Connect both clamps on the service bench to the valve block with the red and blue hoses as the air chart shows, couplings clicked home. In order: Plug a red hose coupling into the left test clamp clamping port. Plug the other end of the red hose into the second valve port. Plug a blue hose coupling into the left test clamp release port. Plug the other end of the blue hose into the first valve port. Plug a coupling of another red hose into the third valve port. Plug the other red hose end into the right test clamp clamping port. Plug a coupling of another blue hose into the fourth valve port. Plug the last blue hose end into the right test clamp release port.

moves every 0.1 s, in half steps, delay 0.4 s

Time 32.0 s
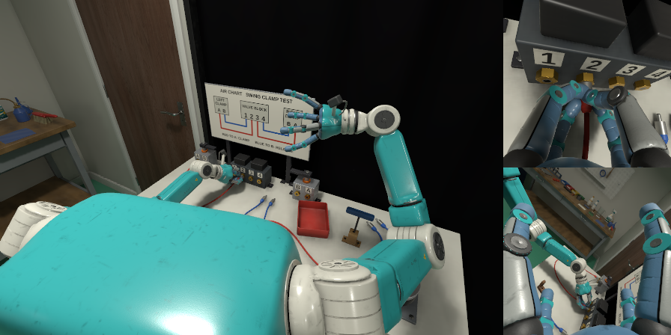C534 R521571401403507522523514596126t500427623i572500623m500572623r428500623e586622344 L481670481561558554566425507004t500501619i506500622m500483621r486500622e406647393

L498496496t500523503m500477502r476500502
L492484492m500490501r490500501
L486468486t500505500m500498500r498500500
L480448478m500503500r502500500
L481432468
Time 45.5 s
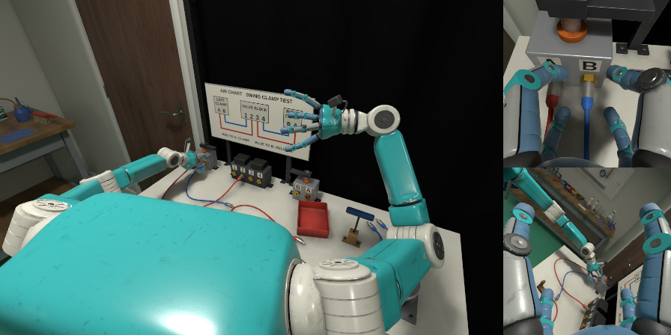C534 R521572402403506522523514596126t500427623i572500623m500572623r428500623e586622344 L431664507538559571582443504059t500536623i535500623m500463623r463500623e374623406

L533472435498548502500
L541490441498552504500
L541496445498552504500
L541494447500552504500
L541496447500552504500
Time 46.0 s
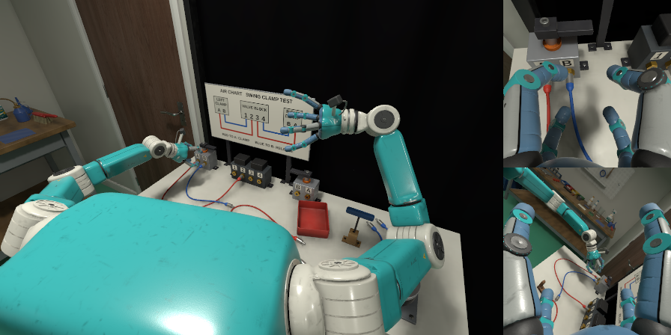C534 R521571402403506522523514596126t500427623i572500623m500572623r428500623e586622344 L433649491554561558581444483059t500536623i535500623m500464623r464500623e359616403

L541496447500552504500
L541498447500552504500
L541498449500550504500
L543498449500550504500
L543500447502552504500
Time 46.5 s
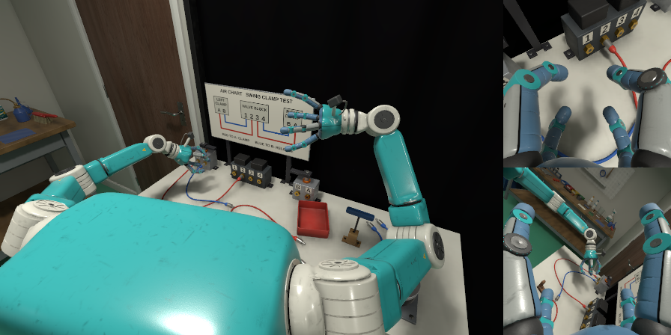C534 R521571402403507522523514596126t500427623i572500623m500572623r428500623e586622344 L446649476572564525566446447059t500536623i535500623m500464623r464500623e362617404

L545504445502552504500
L549512441502552506500
L549522439502550506500
L543538447502538504500
L533550459502528502500
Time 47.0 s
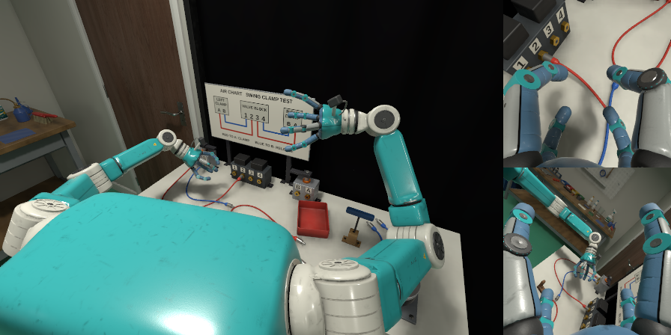C534 R521571402403507522523514596126t500427623i572500623m500572623r428500623e586622344 L458650461574567489536448422059t500536623i535500623m500464623r464500623e374618408

L516550476
L506538490500506500500
L500520496
L500504498
hold
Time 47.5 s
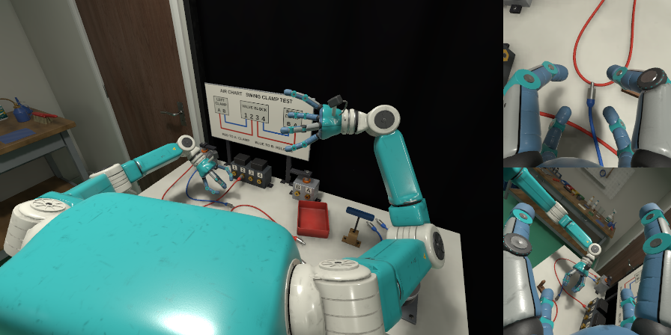C534 R521571402403507522523514596126t500427623i572500623m500572623r428500623e586622344 L467659449565569468511450414059t500536623i535500623m500464623r464500623e385620409

hold
L504510496500506500500t500496500i495500500m500505500r505500500
L506526492500512502500
L506540490500512502500t500496500i495500500m500505500
L504548494500508502500t500496500i495500500m500505500r505500500
L502546496t500496500i495500500m500505500r505500500
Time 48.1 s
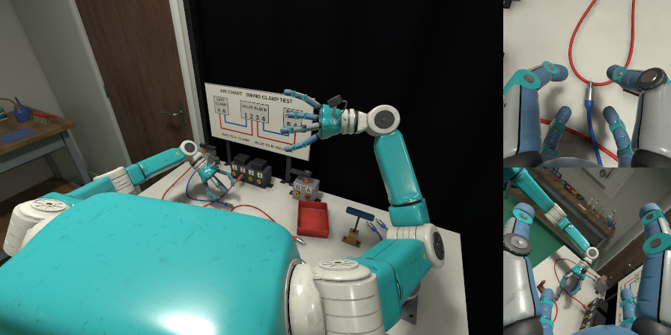C534 R521571402403507522523514596126t500427623i572500623m500572623r428500623e586622344 L468664449564569467510450414058t500536623i535500623m500464623r464500623e389623409

L500534498t500496500i495500500m500505500
L500522498t500496500i495500500m500505500r505500500
L500512498t500496500i495500500m500505500r505500500
L498508498t500496500i495500500m500505500
L498508498t500496500i495500500m500505500r504500500
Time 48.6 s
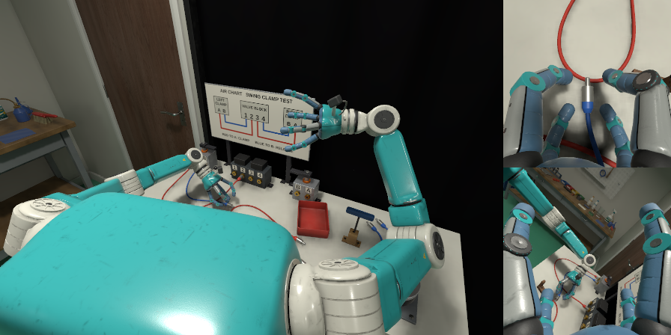C534 R521571402403507522523514596126t500427623i572500623m500572623r428500623e586622344 L469675447560570461504449414044t500529623i528500623m500472623r471500623e397626408

L500508498t500496500i495500500m500504500r503500501
L500508498t500496500i495500500m500504500r503500501
Lt500496500i495500500m500498501r497500501
Lt500496500i495500500r496500501
Lt500496500i495500500
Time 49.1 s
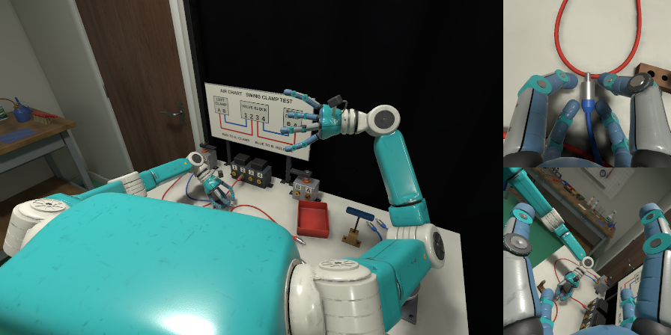C534 R521571402403507522523514596126t500427623i572500623m500572623r428500623e586622344 L469678447561570462504450414031t500524623i522500623m500479623r479500622e398626407

Lt500496500i495500500
Lt500496500i495500500
Lt500496500i495500499
Lt500496500i494500499
Lt500496500i495500500
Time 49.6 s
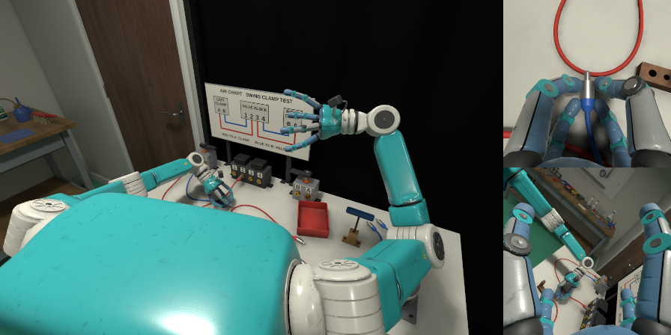C534 R521571402403507522523514596126t500427623i572500623m500572623r428500623e586622344 L469678448561570462504450414022t500517623i515500623m500482622r482500622e398626407

Lt500496500i496500500
Lt500496500i501500500
Lt500496500
Lt500496500
Lt500495497i492500496m500505498r504500499
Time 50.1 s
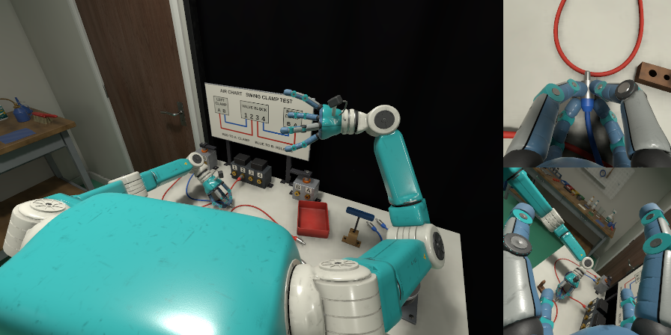C534 R521571402403506522523514596126t500427623i572500623m500572623r428500623e586622344 L469678448561570462504450414016t500511623i508500623m500482622r482500622e398626407

Lt500480486i470500478m500527484r526500485
Lt500469471i458500455m500541463r540500465
Lt500467466i457500444m500543454r543500455
Lt500469468i459500446m500541455r542500456
Lt500470469
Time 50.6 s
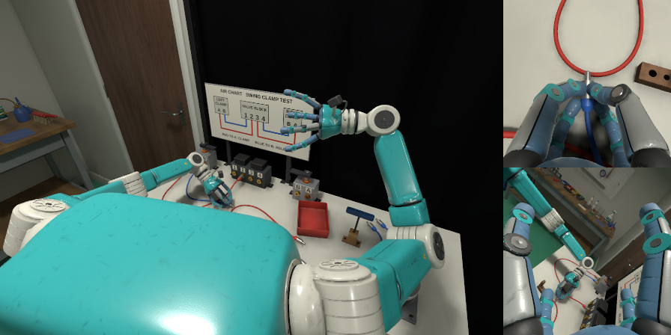C534 R521571402403506522523514596126t500427623i572500623m500572623r428500623e586622344 L469678448561570462504450414012t500508623i509500623m500482622r482500622e398626407

hold
L498498498t500471471
L498484498
L498460498500498500500
L498432498498494500500t500474476i461500455m500539462r539500463
